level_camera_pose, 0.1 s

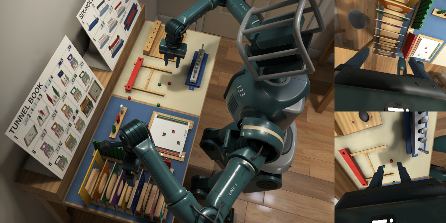R 67 1151 990, 1 100 -1, 96 -1 -27, 39. L -54 984 425, 1 100 0, 26 0 97, 110. Base. Camera 2067, 3 84 54, 100 -4 0
R517788497501600499596499473039 L486746356501600500526500597110 B500500500

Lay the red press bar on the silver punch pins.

R503788496500600498596500473039
